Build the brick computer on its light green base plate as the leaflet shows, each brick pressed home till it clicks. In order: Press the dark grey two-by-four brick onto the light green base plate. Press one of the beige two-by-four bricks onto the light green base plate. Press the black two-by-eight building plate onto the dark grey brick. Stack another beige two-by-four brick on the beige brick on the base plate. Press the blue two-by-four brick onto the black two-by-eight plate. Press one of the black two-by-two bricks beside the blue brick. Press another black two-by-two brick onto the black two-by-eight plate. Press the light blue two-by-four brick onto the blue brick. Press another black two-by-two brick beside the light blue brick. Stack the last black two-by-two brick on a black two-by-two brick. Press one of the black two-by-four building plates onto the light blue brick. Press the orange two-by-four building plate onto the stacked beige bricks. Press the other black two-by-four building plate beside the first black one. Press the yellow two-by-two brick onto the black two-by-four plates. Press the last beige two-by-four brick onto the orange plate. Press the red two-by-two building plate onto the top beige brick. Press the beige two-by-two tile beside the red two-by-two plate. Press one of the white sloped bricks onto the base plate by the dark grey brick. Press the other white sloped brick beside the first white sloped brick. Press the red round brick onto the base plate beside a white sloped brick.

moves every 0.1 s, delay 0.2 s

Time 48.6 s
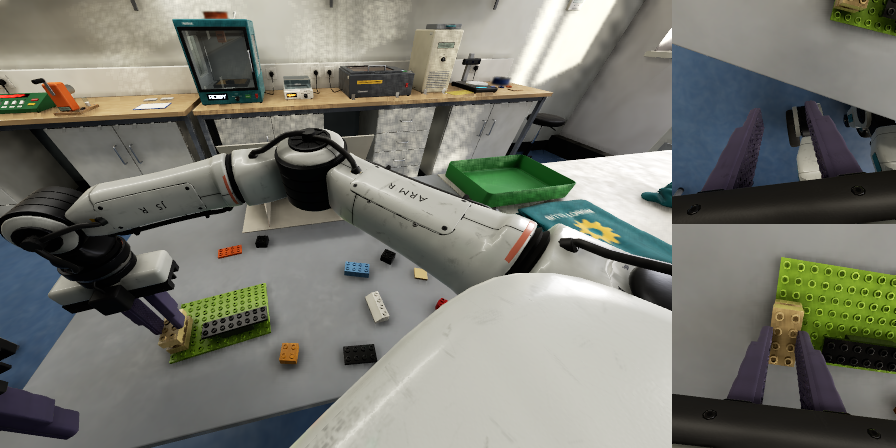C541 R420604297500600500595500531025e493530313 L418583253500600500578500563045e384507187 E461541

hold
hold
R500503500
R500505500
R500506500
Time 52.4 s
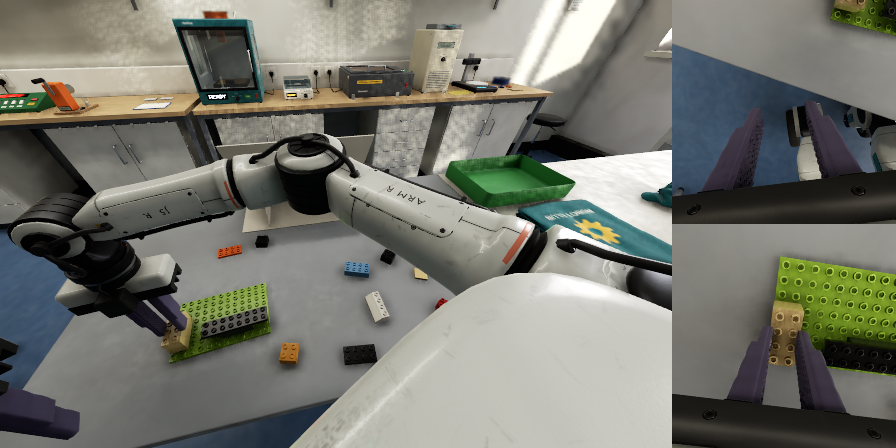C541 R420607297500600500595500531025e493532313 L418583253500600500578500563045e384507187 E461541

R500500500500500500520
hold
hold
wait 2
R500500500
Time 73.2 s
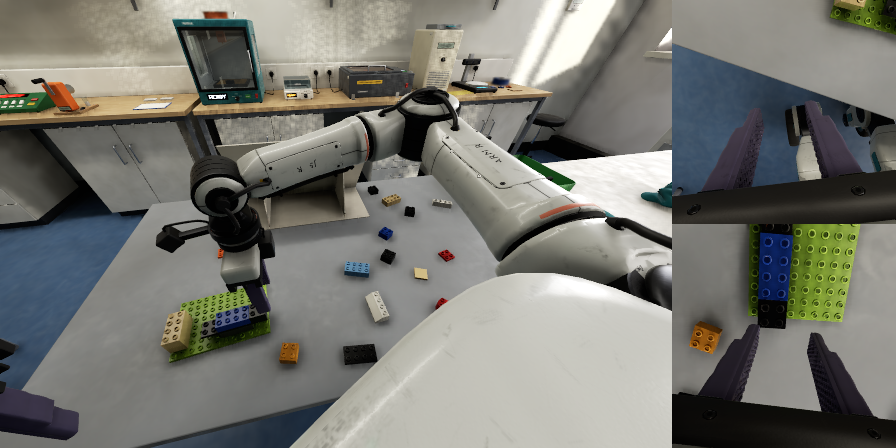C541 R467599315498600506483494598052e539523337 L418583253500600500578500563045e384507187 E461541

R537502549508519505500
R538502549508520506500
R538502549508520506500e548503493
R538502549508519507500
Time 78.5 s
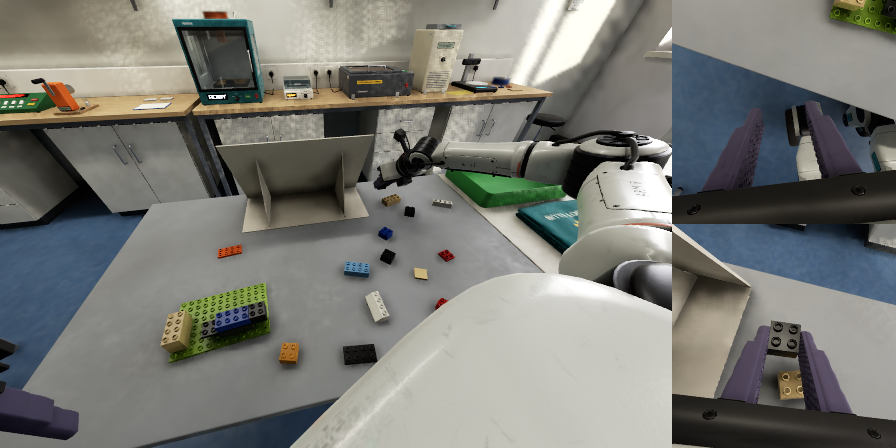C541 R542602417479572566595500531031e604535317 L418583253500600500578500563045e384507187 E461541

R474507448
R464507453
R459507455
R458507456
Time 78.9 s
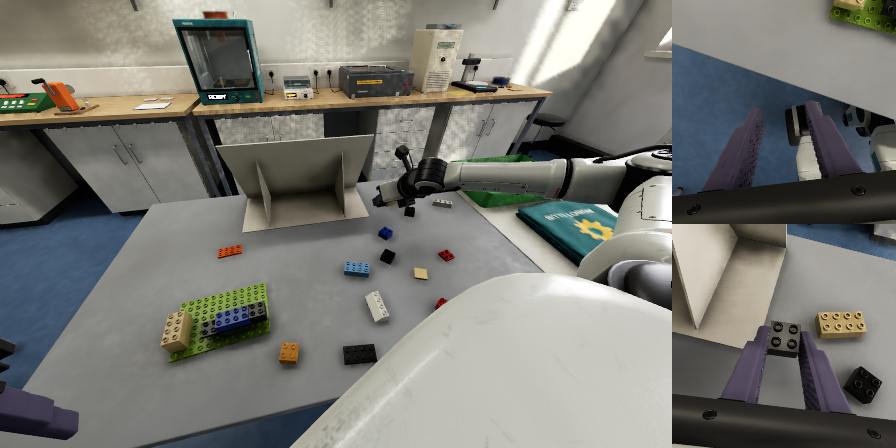C541 R532604394479572566595500531031e609535312 L418583253500600500578500563045e384507187 E461541

R457506457e476500524
R457506458e470498527
R458506459
R458506458
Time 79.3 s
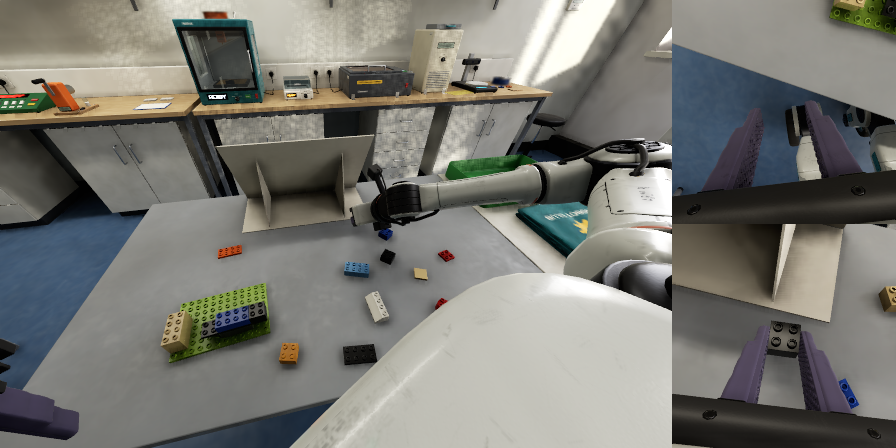C541 R513607375479572566595500531031e599535322 L418583253500600500578500563045e384508187 E461541

R457505457
R458506458e442507525
R458506459e436506521
R460506460
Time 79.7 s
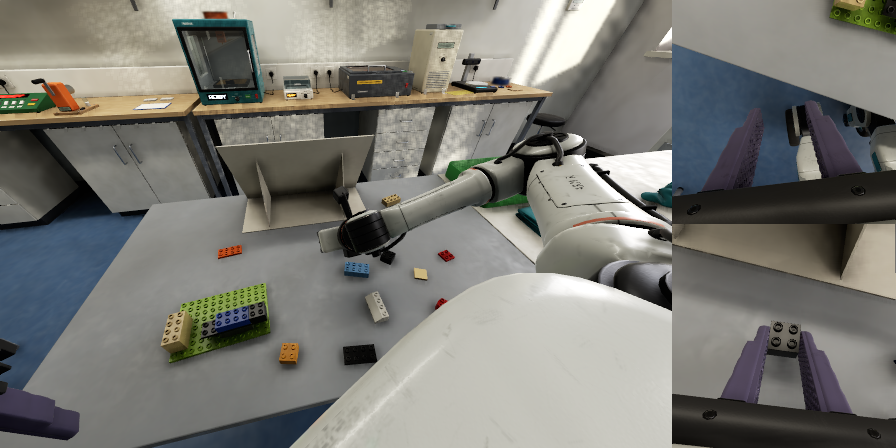C541 R497609358479572566595500531031e584537331 L418583253500600500578500563045e384507187 E461541

R465508464
R471510471
R482510483
R493509493
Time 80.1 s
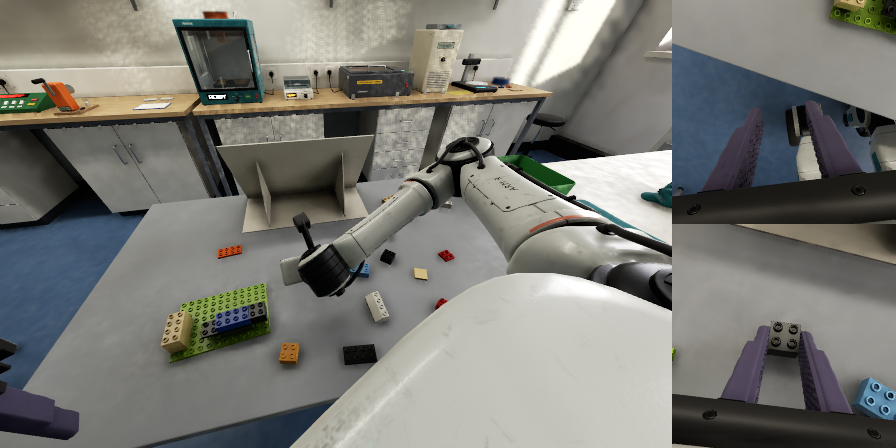C541 R480612341479572566595500531031e557542338 L418583253500600500578500563045e384507187 E461541

R498506498e495499500
Re497497500
hold
hold
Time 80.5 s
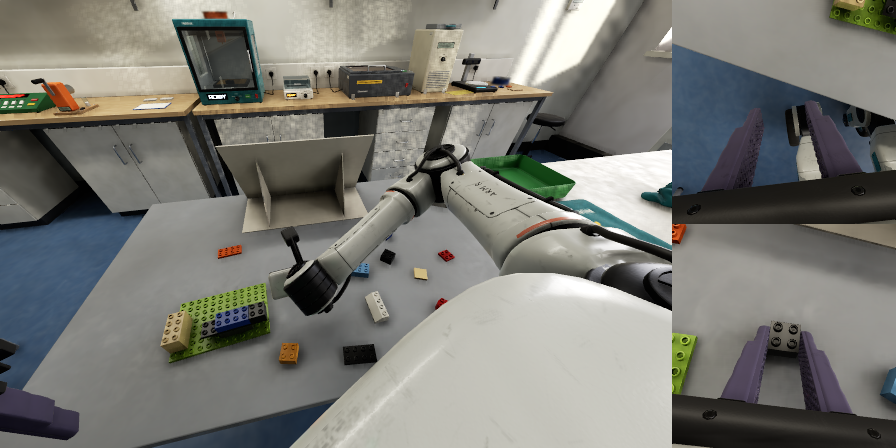C541 R477615338479572566595500531031e548544337 L418583253500600500578500563045e384507187 E461541

R501500500500501500514
hold
hold
hold
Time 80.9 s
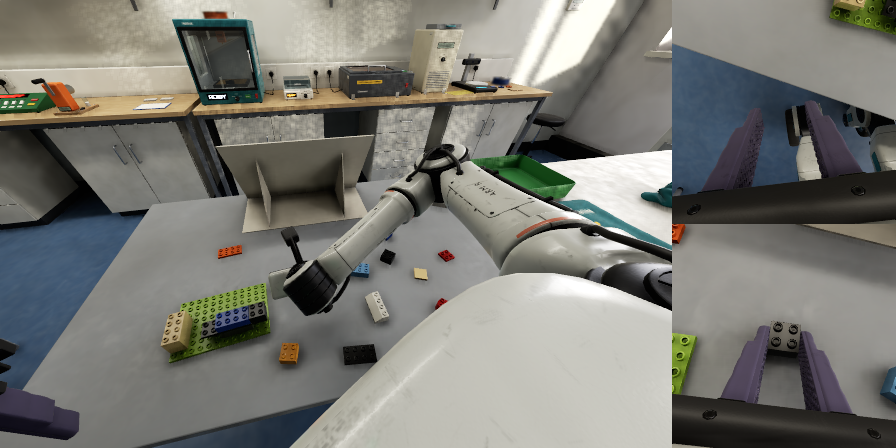C541 R477615338479572566595500530031e548545337 L418583253500600500578500563045e384508187 E461541

hold
hold
R500499500499500500500
R500493501496500499500
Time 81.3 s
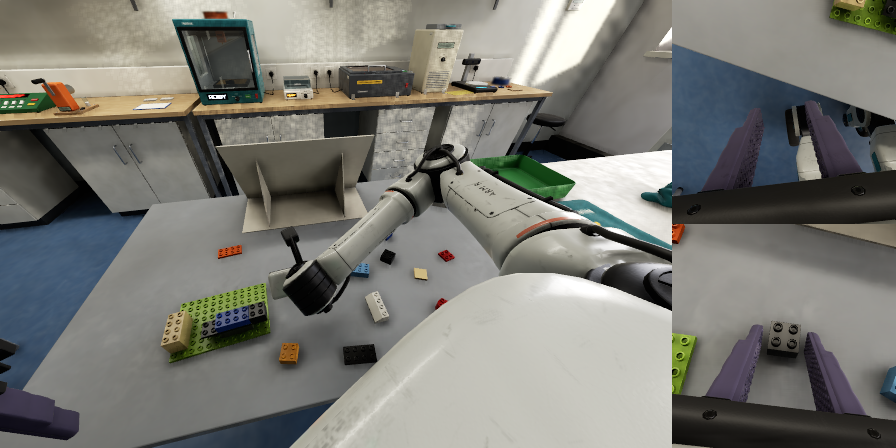C541 R477615338479572566595500530045e548545337 L418583253500600500578500563045e384508187 E461541

R500485501490500496500
R500480502480500493500
R500478501470500490500
R500480500465500489500
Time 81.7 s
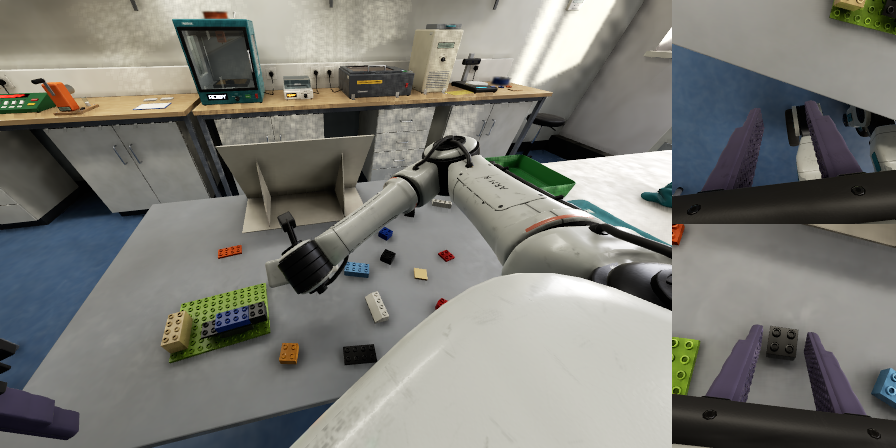C541 R477611338483580557595499530045e550541338 L418583253500600500578500563045e384508187 E461541

R499487498464500490500
R499506498472500493500
R499524498483499496500
R500525498493499498500
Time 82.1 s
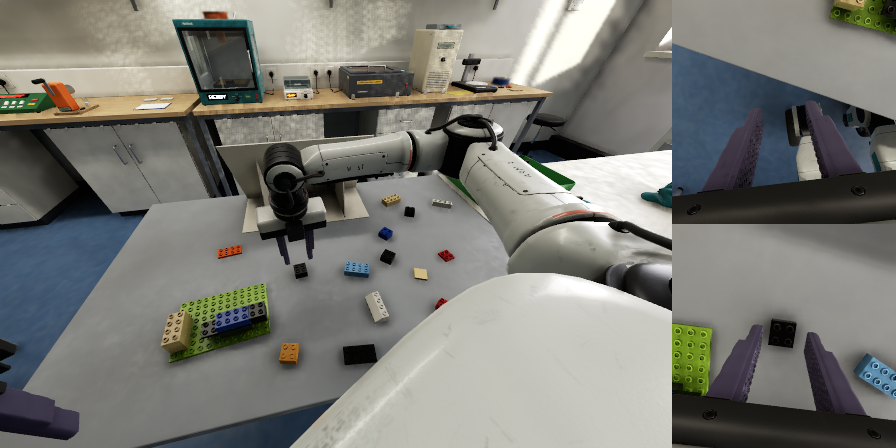C541 R477606339498600506595500530045e553535338 L418583253500600500578500563045e384508187 E461541

R501516499499500499500
R500507500
R500502500500500500500
hold
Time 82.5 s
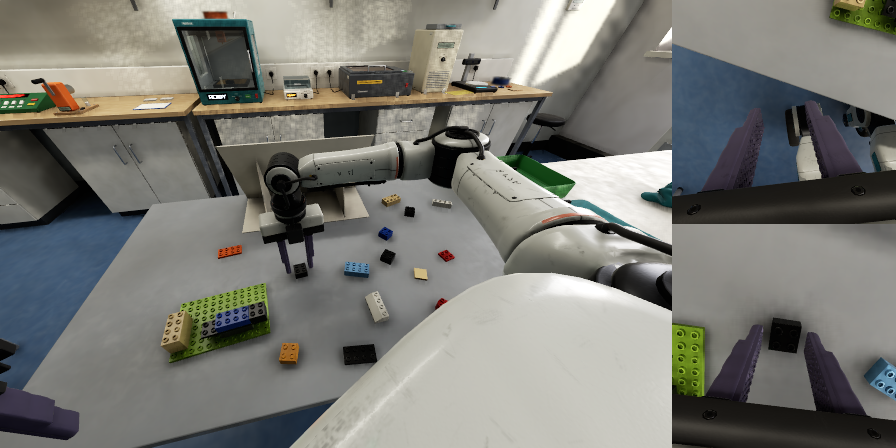C541 R477613338500600500595500531045e551538338 L418583253500600500578500563045e384508187 E461541

hold
R501500500500501500460
R501501500500501500460
R501501500500501500460
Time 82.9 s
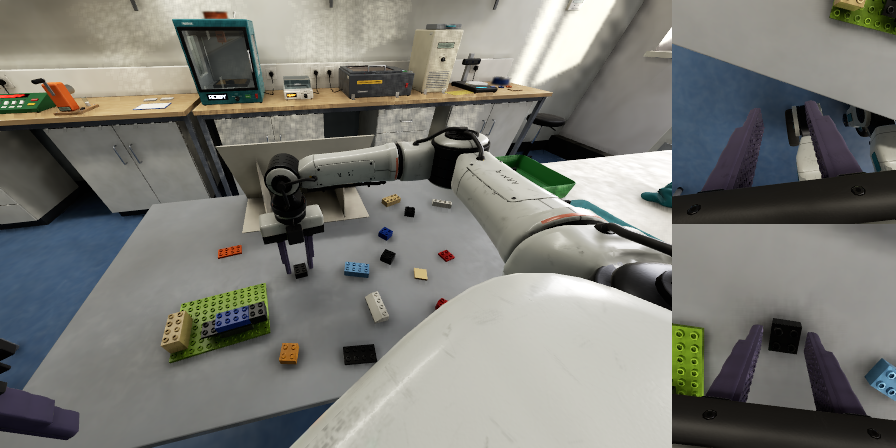C541 R477613338500600500595500531045e552538338 L418583253500600500578500563045e384508187 E461541

R500500500
R500500500500500500469
hold
hold
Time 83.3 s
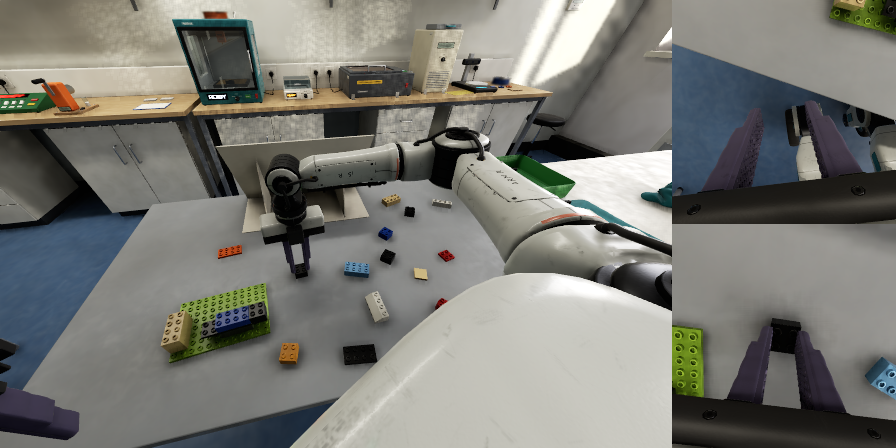C541 R477614338500600500596500530025e552538338 L418583253500600500578500563045e384508187 E461541

R499499499500499500500
R497494497500496500500
R492487493500492500500
R483482483500482500500
R475480475500472500500
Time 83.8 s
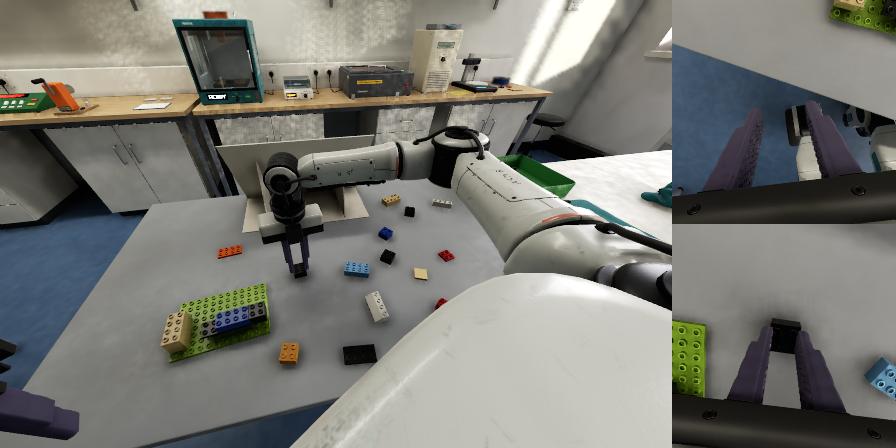C541 R476612337500600500594500534025e551538338 L418583253500600500578500563045e384508187 E461541

R470481471500467500500e467489498
R468482469500465500500e463489495
R468482468500464500500e463490493
R468483468500464501500
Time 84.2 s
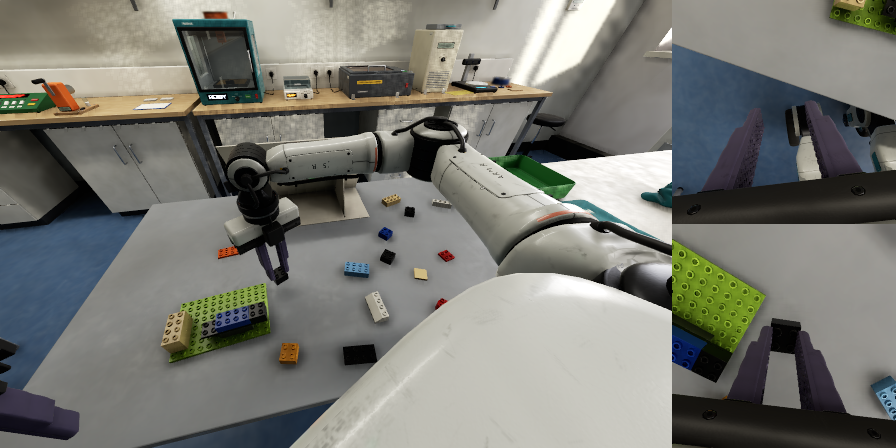C541 R463602324500600500566500575025e537533337 L418583253500600500578500563045e384508187 E461541

R467483469500464501500
R468484468500464500500
R468486468500464500500
R469491469500465501500
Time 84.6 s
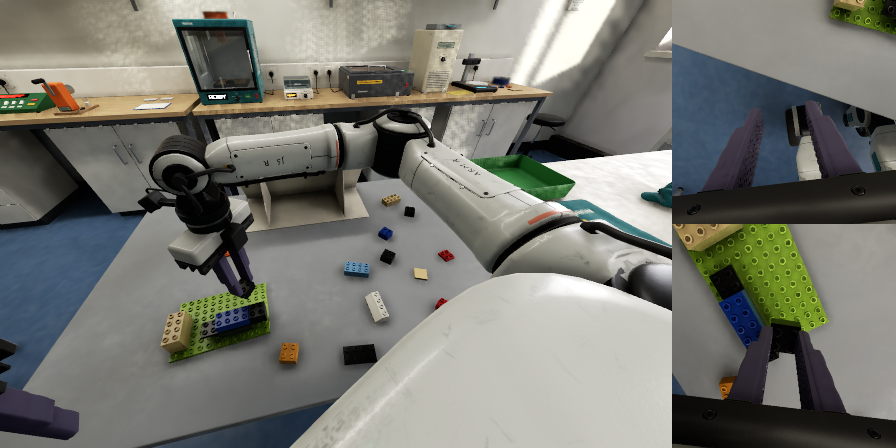C541 R448595310500600500516500599025e520529332 L418583253500600500578500563045e384507187 E461541

R475503475500472501500
R482515483500480500500
R491517492499490500500
R497512498500497501500
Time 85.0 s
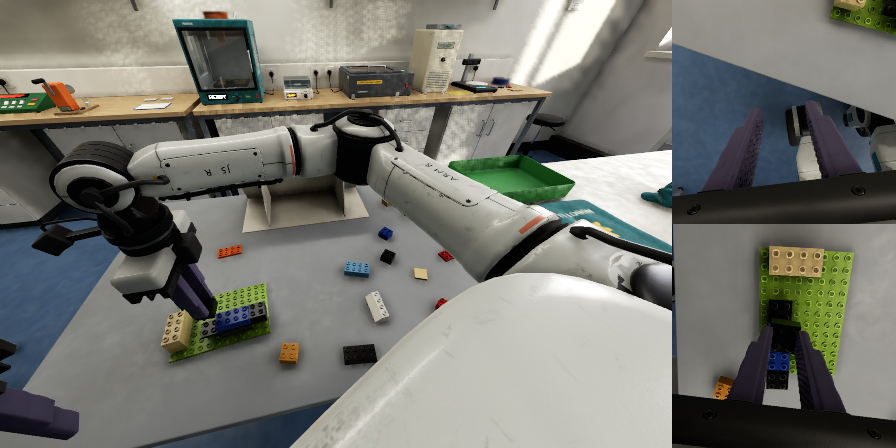C541 R437595299501600500472500596025e507530325 L418583253500600500578500563045e384507187 E461541

hold
hold
R500500500
hold
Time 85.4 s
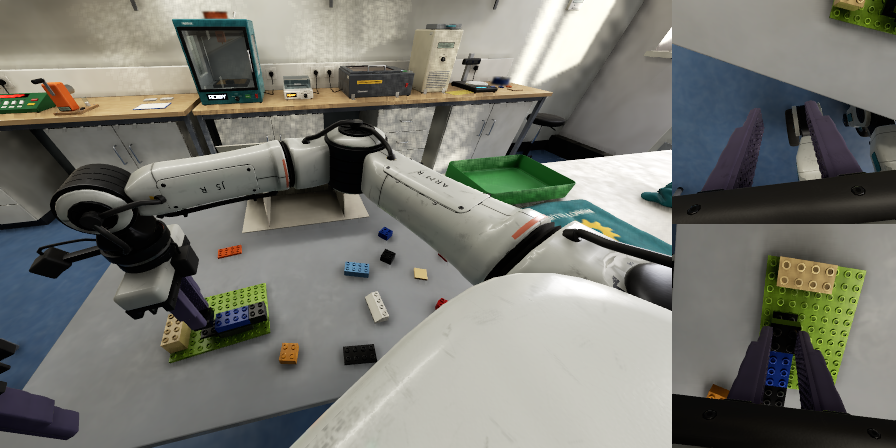C541 R437599298500600500470500595025e507532325 L418583253500600500578500563045e384507187 E461541

R500501500
R499503500500499500500
R499506500
R499511500500499500500
R500514500
R500511500
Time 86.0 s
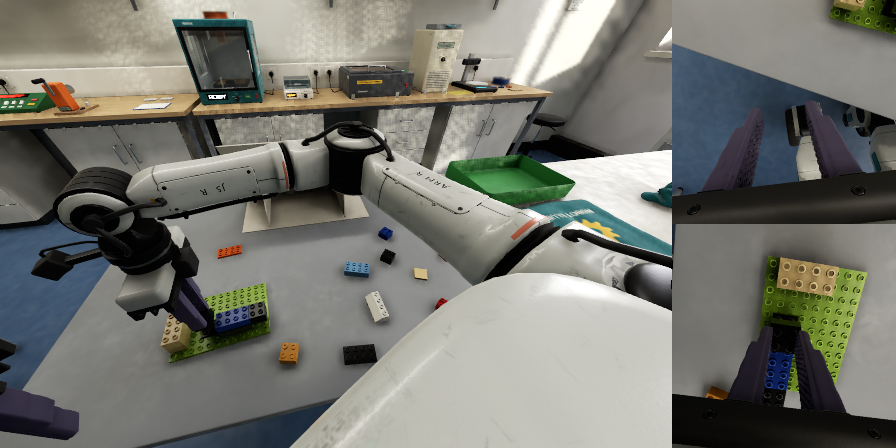C541 R436601298500600500469500595025e507533325 L418583253500600500578500563045e384507187 E461541

R500507500
R500506501
R501507501
R501507501
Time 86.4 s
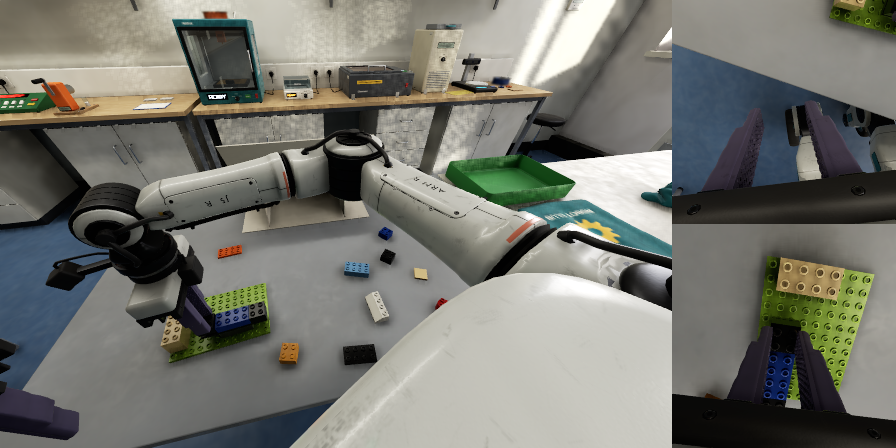C541 R436605298500600500468500595025e507535325 L418583253500600500578500563045e384508187 E461541

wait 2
R501503500
R501499500
R501495501
R500493501
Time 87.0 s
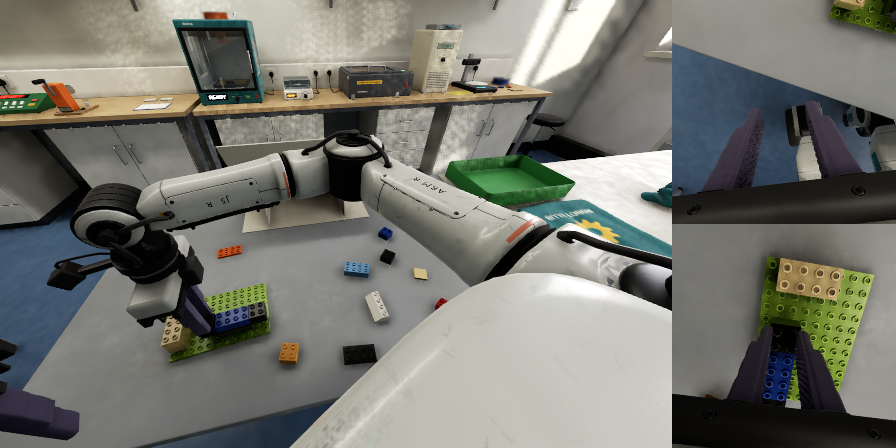C541 R436605298499600500468500595025e507535325 L418583253500600500578500563045e384508187 E461541

R500495500
hold
hold
hold
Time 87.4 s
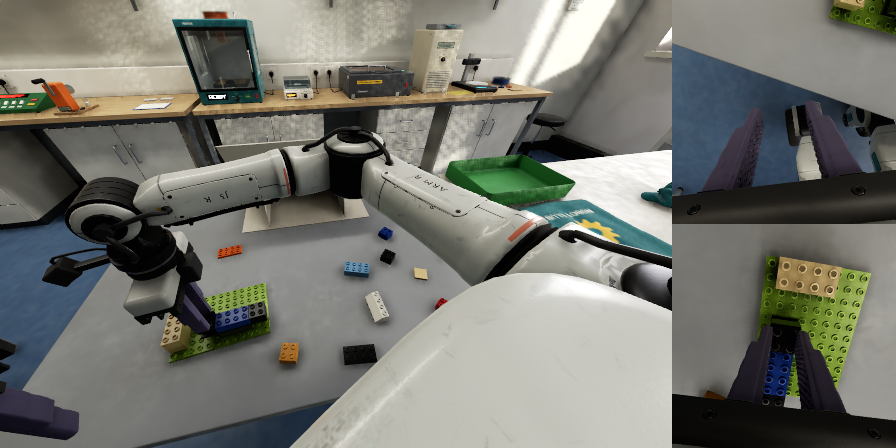C541 R436603298500600500468500595025e507534325 L418583253500600500578500563045e384507187 E461541

R500502500
R500505500500501499500
R500506500
R500505500
R500505500
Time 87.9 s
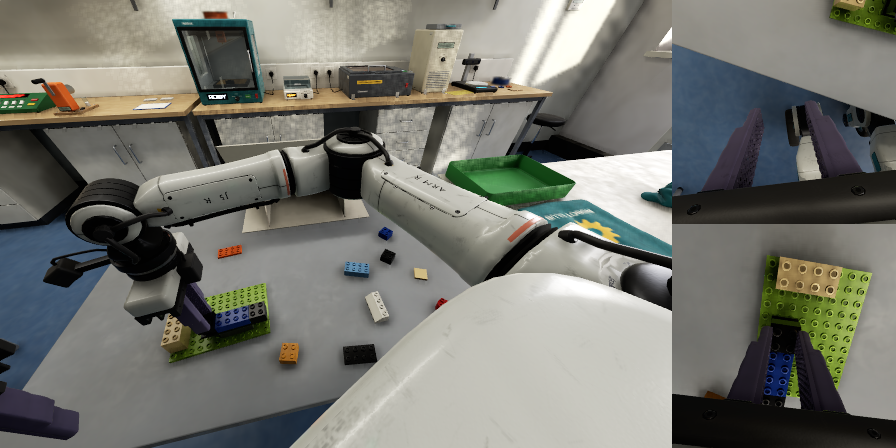C541 R436604298500600500469500595025e507534325 L418583253500600500578500563045e384507187 E461541

R500506500
R500506500
hold
hold
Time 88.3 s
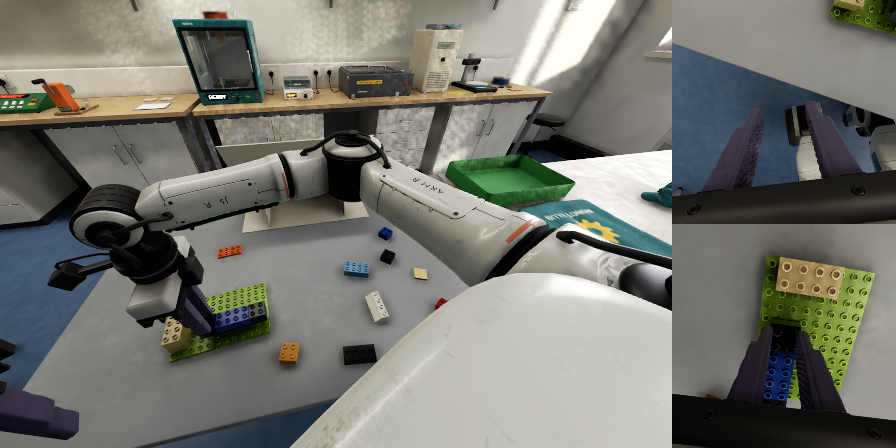C541 R436605298500600500469500595025e506535325 L418583253500600500578500563045e384508187 E461541

hold
R500507500
R500509500
R500509500
hold
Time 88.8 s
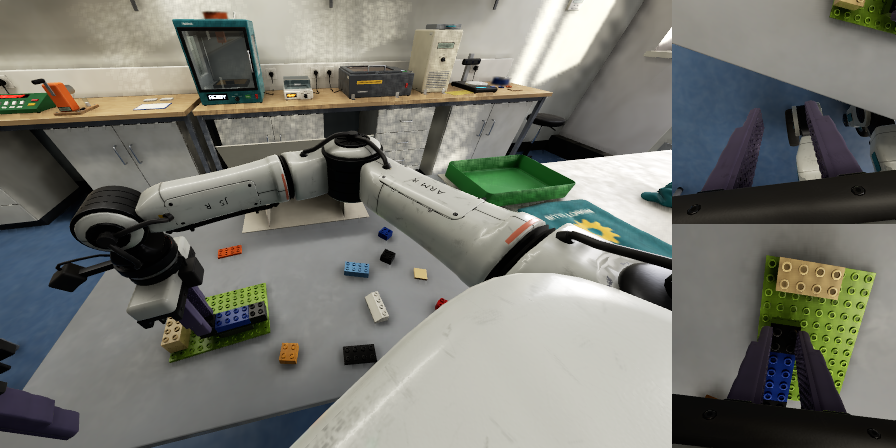C541 R436606298500600500469500595025e506535324 L418583253500600500578500563045e384508187 E461541

hold
R500504500
R500501500
R500500500
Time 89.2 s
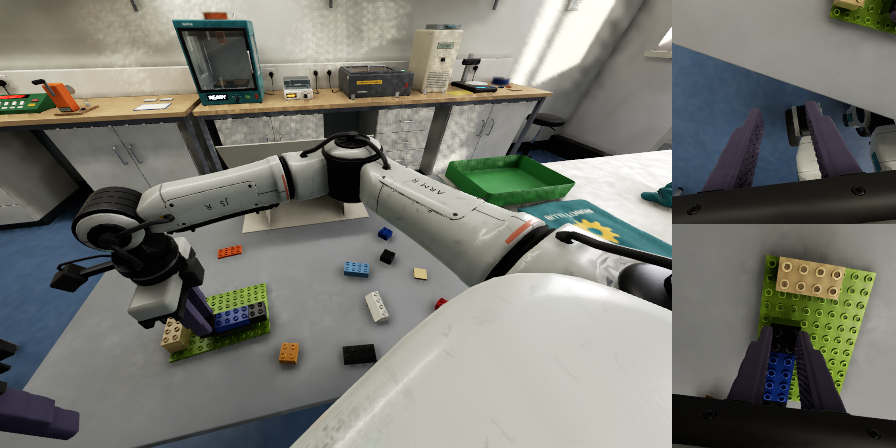C541 R436606298500600500469500595025e506535325 L418583253500600500578500563045e384508187 E461541

hold
hold
hold
R500500500500500500520
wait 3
